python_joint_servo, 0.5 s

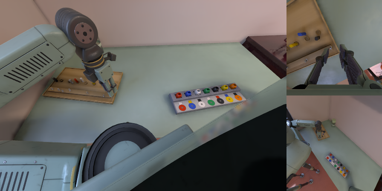R joints -70 105 60 133 58 100 -11, 521 -9 76, 0 -1 -100, -86 -51 0, 32. Torso joints 603. Base. Head -27 57. Camera 218 -31 428, 48 -24 -84, -45 -89 0
arm.servo_j([-1.218, 1.829, 1.049, 2.322, 1.019, 1.744, -0.192])
arm.gripper.move(0.032)
torso.move(0.603)
base.move(0.000, 0.000, 0.000)
head.move(-0.469, 0.998)

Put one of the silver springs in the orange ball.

arm.servo_j([-1.239, 1.811, 1.062, 2.314, 1.046, 1.759, -0.127])
torso.move(0.602)
